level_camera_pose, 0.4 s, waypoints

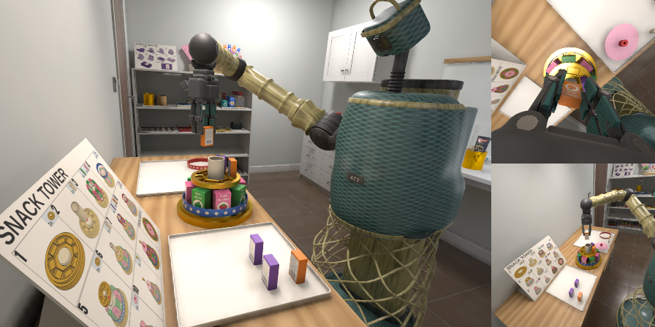R -126 136 835, 0 100 0, 70 0 71, 35. Camera 400, 1 29 96, 100 -5 0
R468534459500600500570500571035

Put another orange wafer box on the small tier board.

R466548461500600500566500576033
